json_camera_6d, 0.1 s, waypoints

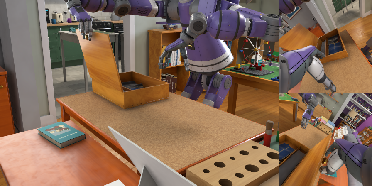R -241 -257 1276, 6 94 34, 57 24 -78, 27, tips 15 18 124, 15 75 125, 6 44 74, -10 40 66. L 157 -113 1231, 1 95 30, 81 17 -56, 96, tips 15 12 123, 21 -104 125, 4 -106 125, -13 -107 122. Base. Camera 1239, -1 -95 -30
{"right": {"position": [-0.241, -0.257, 1.276], "rotation": [0.819, -0.238, 0.521, 0.570, 0.244, -0.784], "gripper": 0.027, "thumb": [0.015, 0.018, 0.124], "index": [0.015, 0.075, 0.125], "middle": [0.006, 0.044, 0.074], "ring": [-0.010, 0.040, 0.066]}, "left": {"position": [0.157, -0.113, 1.231], "rotation": [0.583, -0.248, 0.773, 0.812, 0.168, -0.559], "gripper": 0.096, "thumb": [0.015, 0.012, 0.123], "index": [0.021, -0.104, 0.125], "middle": [0.004, -0.106, 0.125], "ring": [-0.013, -0.107, 0.122]}, "base": [0.000, 0.000, 0.000]}

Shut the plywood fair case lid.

{"right": {"position": [-0.241, -0.257, 1.275], "rotation": [0.820, -0.238, 0.521, 0.570, 0.244, -0.785], "gripper": 0.025, "thumb": [0.015, 0.021, 0.124], "index": [0.015, 0.073, 0.125], "middle": [0.006, 0.044, 0.074], "ring": [-0.010, 0.040, 0.066]}, "left": {"position": [0.157, -0.113, 1.231], "rotation": [0.590, -0.243, 0.770, 0.807, 0.170, -0.565], "gripper": 0.096, "thumb": [0.016, 0.013, 0.123], "index": [0.021, -0.105, 0.125], "middle": [0.004, -0.107, 0.125], "ring": [-0.013, -0.107, 0.121]}, "base": [0.000, 0.000, 0.000]}
